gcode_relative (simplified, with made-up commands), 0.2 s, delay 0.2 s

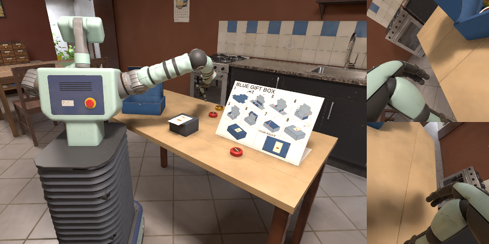R 438 -593 97, 9 -15 -98, 95 30 4, 73, tips 13 -4 105, 18 82 105, 4 82 105. L 528 104 123, 9 6 -99, -79 61 -4, 75, tips 13 4 104, 18 -83 105, 3 -83 105. Base. Camera -957 -437 545, 91 -2 -41, -2 -100 1

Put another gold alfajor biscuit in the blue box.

T1 G91 G1 X12.2 Y-44.4 Z-8.3 A0.1 B-0.3 C-5.7 S72.7
T2 G91 G1 X0.0 Y0.0 Z0.0 A0.0 B0.0 C0.0 S75.3
